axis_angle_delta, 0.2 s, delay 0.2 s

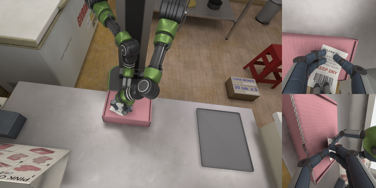R 517 -44 890, 80 -9 -59, 58 -7 81, 0, tips 0 -7 145, 12 6 146, -12 6 146. L 592 -69 873, 0 -21 -98, -12 -97 21, 17, tips 0 19 145, 12 -15 145, -12 -13 144. Base. Camera 955 -34 1624, -51 8 -85, 2 100 8

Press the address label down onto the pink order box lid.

right position: 0.0 0.0 0.0; rotation: 0.96 0.26 -0.12 0.1; thumb: 0.0 1.2 -0.6; index: 0.0 -0.9 -0.4; middle: 0.0 -0.9 -0.4
left position: -0.3 0.1 0.1; rotation: 0.33 0.92 -0.19 0.3; gripper: 2.5; thumb: 0.0 0.0 0.0; index: 0.0 -0.6 0.3; middle: 0.0 -1.1 0.4
base: 0.0 0.0 0.0
